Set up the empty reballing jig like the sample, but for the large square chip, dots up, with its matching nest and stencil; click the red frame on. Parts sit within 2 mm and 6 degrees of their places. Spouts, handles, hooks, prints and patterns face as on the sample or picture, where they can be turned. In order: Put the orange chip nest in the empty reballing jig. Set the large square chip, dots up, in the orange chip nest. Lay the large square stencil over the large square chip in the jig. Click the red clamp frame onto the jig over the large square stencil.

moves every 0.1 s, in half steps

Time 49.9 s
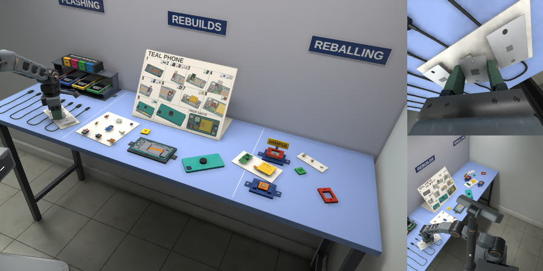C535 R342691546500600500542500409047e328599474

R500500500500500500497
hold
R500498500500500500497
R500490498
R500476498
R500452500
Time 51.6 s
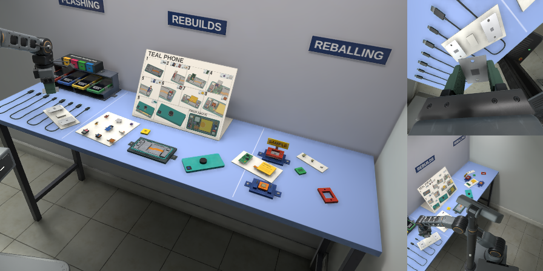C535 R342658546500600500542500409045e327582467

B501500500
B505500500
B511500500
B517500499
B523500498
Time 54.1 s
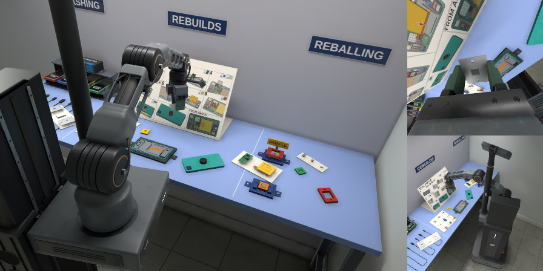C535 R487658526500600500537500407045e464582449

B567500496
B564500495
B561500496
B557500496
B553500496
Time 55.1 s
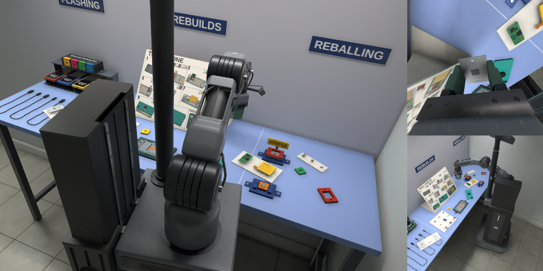C535 R544658516500600500535500406045e522582439

B523500498
B517500499
B511500500
hold
hold
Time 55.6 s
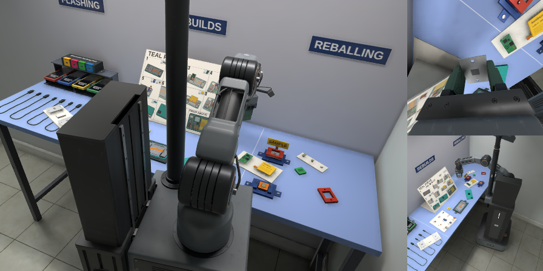C535 R551658515500600500534500406045e530582437

hold
hold
hold
R502502489500502500500
R507504474500504500500
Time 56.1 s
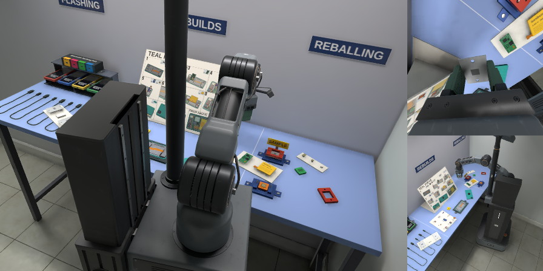C535 R551659513500600500534499406045e530581437

R513506450500510500500
R517510431500516500500
R522510413500520500500
R526512404500524500500
R527514400500528500500
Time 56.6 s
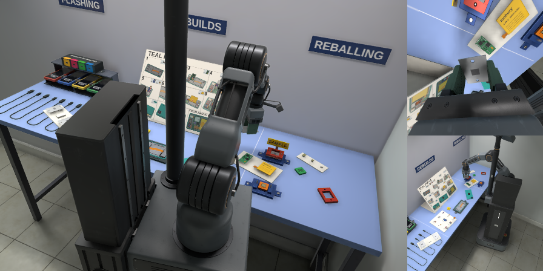C535 R557662492500600500516500401045e531568427

R525516400498532500500
R525518400498532500500
R525520400500532500500
R525522402500532500500
R523528403498530500500
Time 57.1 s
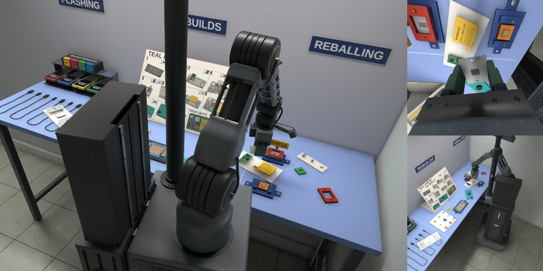C535 R564668465500600500486500401045e534558414

R524534405498528500500
R523538409498528500500
R520542424500524500500
R515546439500516500500
R508540463500510498500
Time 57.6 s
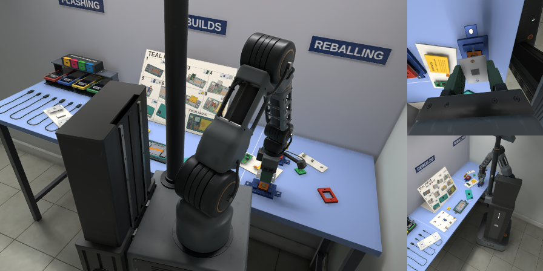C535 R569679445499600500466500406045e541557409

R503528485500506498500
R501516496
hold
hold
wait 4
R502500500
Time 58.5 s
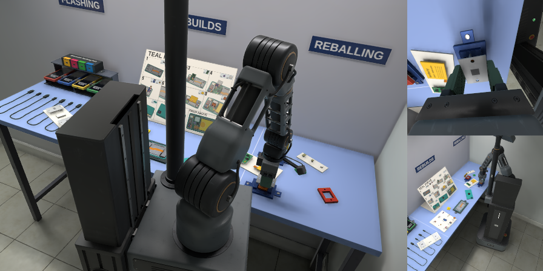C535 R569682444500600500465500406045e543559410

hold
hold
hold
R497504505498502502500
R496510511498504502500
R496514511500504500500
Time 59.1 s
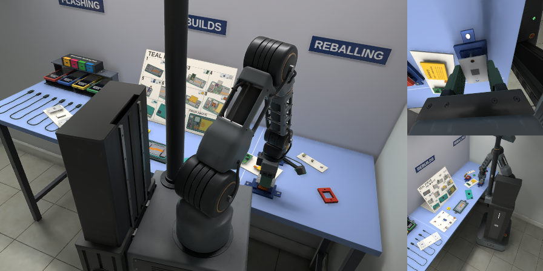C535 R569683445499600499463499407045e543560412

R497512507500504500500
R498506502
hold
hold
R500506500502498500500
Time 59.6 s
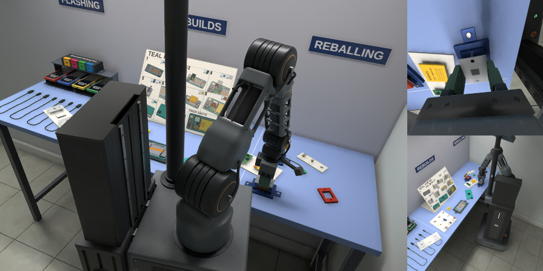C535 R569685446499600499462499408045e544562413

R500514500
R498518500
R498518500
R500516500
R500512500500500500507
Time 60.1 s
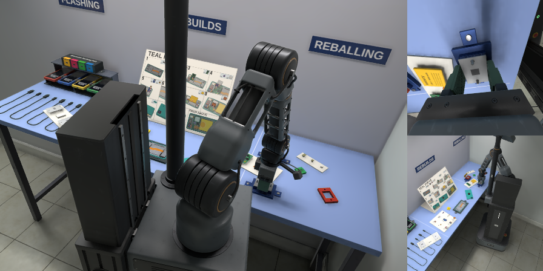C535 R569689446499600500462500407045e545564415

hold
hold
hold
hold
R500494500
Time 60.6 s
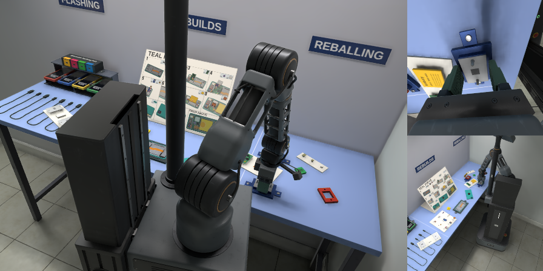C535 R569690446499600500462500407052e546565415

R500484500
R500470498
R500462498
R500466500
R500478502
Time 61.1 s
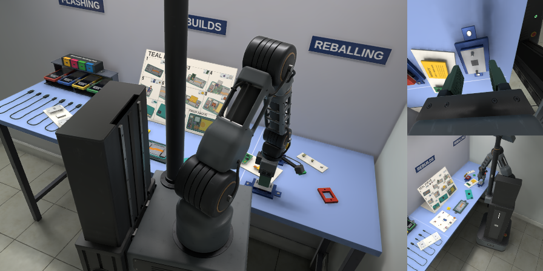C535 R569682446499600500462500407052e543560412

R500490500
hold
R500500500
hold
R502498500
R506488499500502500500
R512474499500508500506
